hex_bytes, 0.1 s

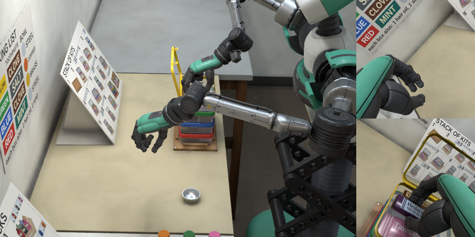R 71 901 1566, -15 98 -13, -99 -15 2, 26, tips 15 27 124, 24 68 126, 7 68 125, -10 43 56, -22 42 51. L -64 872 1231, -9 99 5, 95 10 -31, 10, tips 15 -34 125, 24 -59 126, 6 -59 125, -9 -40 66, -21 -39 60. Base. Camera 1075, 1 54 84, 100 -1 0

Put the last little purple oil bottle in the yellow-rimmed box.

800800800800800800B62800800800800800800800800800800800800800800800800800800800800800E59800800800800800800800800800800800800800800800800800800
